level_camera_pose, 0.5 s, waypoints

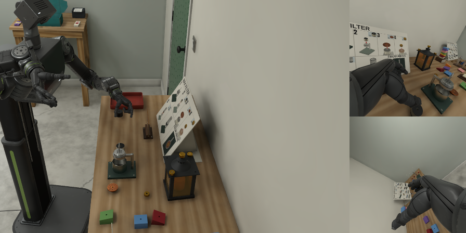R -319 518 890, 98 7 -20, -22 32 -92, 81, tips 13 -10 103, 18 89 104, 3 90 105, -11 90 102, -24 88 86. L -191 924 1356, -1 59 -81, -100 7 7, 44, tips 13 0 104, 13 -78 105, 5 -36 62, -8 -34 55, -18 -33 50. Base. Camera 1096, 4 56 83, 100 -7 0
R420629473598507480478532408081t500500500i500500500m500500500r500500500l500500500 L452731589499559419400507507044t500500500i500500500m500500500r500500500l500500500 B500500500

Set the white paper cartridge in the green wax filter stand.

R420629472598507480478532408081 L446757578486572432402500520044m500500499
